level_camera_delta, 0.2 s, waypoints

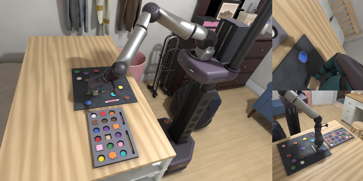R -146 646 712, -11 92 37, -96 0 -28, 14, tips 15 25 125, 15 63 126, 7 44 65, -10 42 58, -22 41 53. Base. Camera 1591, 9 64 76, 99 -14 0

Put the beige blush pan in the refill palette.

R552482372469498493486t501508498i501492498m500500499r500500501l500500500 B500500500
